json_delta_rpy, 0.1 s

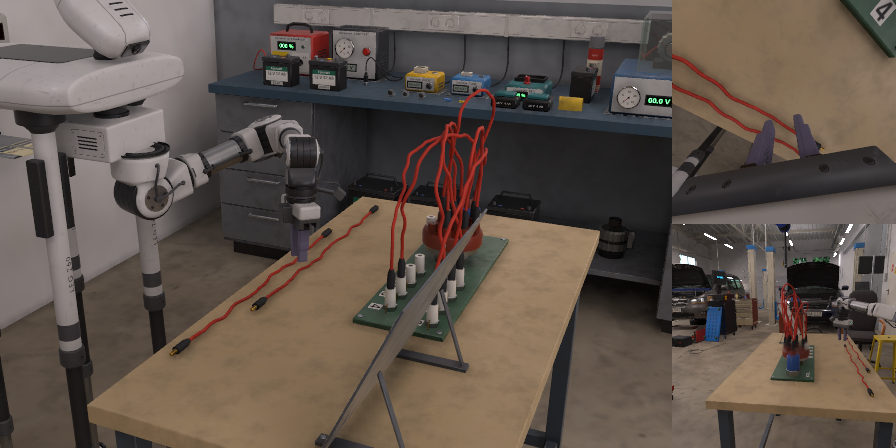R 622 26 906, -2 -5 -100, 75 -66 2, 27. Base. Camera 1331 -1377 1566, -38 86 -35, 91 41 0

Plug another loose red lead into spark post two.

{"arm": {"position": {"x": -4.9, "y": -9.2, "z": -0.7}, "rotation": {"roll": -2.2, "pitch": 1.3, "yaw": 3.6}}}
